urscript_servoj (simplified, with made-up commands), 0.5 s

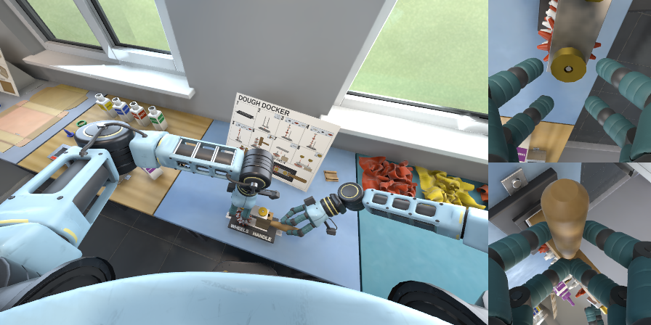R joints 54 66 -101 105 133 -46 -149, 288 -135 100, -27 78 -57, -74 21 64, 19, tips 18 -20 131, 19 16 131, -19 6 130, -19 -5 131. L joints 75 18 -97 114 -107 97 -85, 321 34 181, 1 21 -98, -100 5 0, 41, tips 19 28 131, 19 -29 131, -19 -22 131, -19 22 131. Torso joints 816. Base. Camera 125 3 705, 56 4 -83, 6 -100 0
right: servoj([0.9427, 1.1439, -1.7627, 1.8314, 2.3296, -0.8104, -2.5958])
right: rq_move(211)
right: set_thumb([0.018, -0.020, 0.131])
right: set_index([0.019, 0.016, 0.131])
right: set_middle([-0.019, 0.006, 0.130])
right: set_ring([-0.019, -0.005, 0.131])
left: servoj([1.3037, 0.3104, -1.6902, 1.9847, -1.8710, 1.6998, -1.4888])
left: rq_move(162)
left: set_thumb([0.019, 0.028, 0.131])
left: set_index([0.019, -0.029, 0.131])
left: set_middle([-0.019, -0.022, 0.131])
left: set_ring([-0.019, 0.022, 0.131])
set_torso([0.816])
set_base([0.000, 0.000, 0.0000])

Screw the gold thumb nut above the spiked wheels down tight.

right: servoj([0.9437, 1.1454, -1.7625, 1.8332, 2.3287, -0.8106, -2.5958])
right: rq_move(245)
right: set_thumb([0.018, -0.008, 0.127])
right: set_index([0.021, -0.004, 0.122])
right: set_middle([-0.019, -0.012, 0.121])
right: set_ring([-0.019, 0.013, 0.121])
left: servoj([1.2973, 0.3111, -1.6808, 1.9839, -1.8708, 1.7090, -1.4834])
left: rq_move(178)
left: set_thumb([0.019, 0.025, 0.131])
left: set_index([0.019, -0.025, 0.132])
left: set_middle([-0.019, -0.024, 0.131])
left: set_ring([-0.019, 0.024, 0.131])
